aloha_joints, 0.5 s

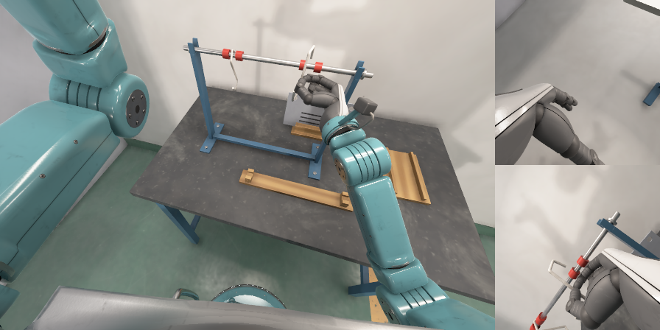R joints 24 11 -24 123 -5 -42 121, 570 -69 1066, 57 81 14, 82 -56 -13, 0, tips 18 37 106, 19 52 108, 7 44 63. L joints 88 0 -12 119 10 -96 96, 520 91 1438, 63 -78 2, -75 -62 -22, 96, tips 15 12 123, 21 -106 124, 4 -106 125. Torso joints 262. Base. Camera 159 7 1306, 58 5 -81, 9 -100 0
[1.537, 0.000, -0.214, 2.079, 0.172, -1.679, 1.668, 1.00, 0.015, 0.012, 0.123, 0.021, -0.106, 0.124, 0.004, -0.106, 0.125, 0.421, 0.200, -0.415, 2.152, -0.086, -0.727, 2.105, 0.00, 0.018, 0.037, 0.106, 0.019, 0.052, 0.108, 0.007, 0.044, 0.063, 0.262, 0.000, 0.000, 0.000]

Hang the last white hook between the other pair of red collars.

[1.537, 0.000, -0.215, 2.079, 0.171, -1.679, 1.668, 1.00, 0.015, 0.012, 0.123, 0.021, -0.106, 0.124, 0.004, -0.106, 0.125, 0.467, 0.271, -0.408, 2.034, 0.000, -0.617, 2.084, 0.00, 0.018, 0.042, 0.104, 0.020, 0.048, 0.106, 0.007, 0.044, 0.064, 0.262, 0.000, 0.000, 0.000]
